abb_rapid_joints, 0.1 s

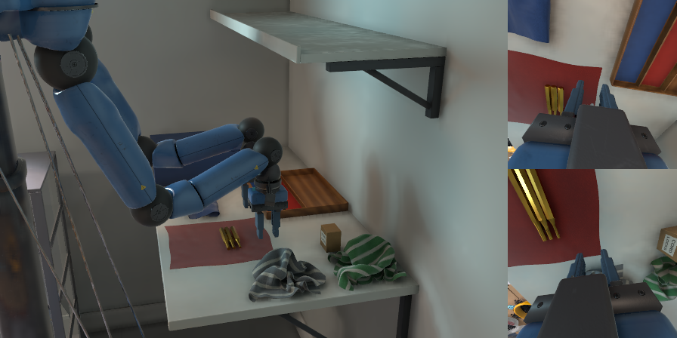R joints -15 17 92 0 -109 -71, 515 -103 63, 0 0 -100, 100 -7 0, 32. L joints -15 20 88 0 -107 101, 535 91 64, 1 0 -100, 100 -8 1, 32. Torso joints 692. Base. Camera 116 -1287 709, 28 90 -35, 95 -30 -1
T_ROB_R: MoveAbsJ [-14.7,16.9,91.7,-0.2,-109.0,-71.2], vmax, fine, tool0;
T_ROB_R: g_MoveTo 31.5;
T_ROB_L: MoveAbsJ [-15.0,19.7,87.7,0.1,-106.9,100.5], vmax, fine, tool0;
T_ROB_L: g_MoveTo 32.2;
Set_torso [691.8];
Set_base [0.0,0.0,0.0];

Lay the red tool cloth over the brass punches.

T_ROB_R: MoveAbsJ [-14.7,16.8,91.9,-0.2,-109.0,-71.2], vmax, fine, tool0;
T_ROB_L: MoveAbsJ [-15.0,19.6,87.8,0.0,-107.0,100.6], vmax, fine, tool0;
Set_base [-0.3,-0.4,0.0];
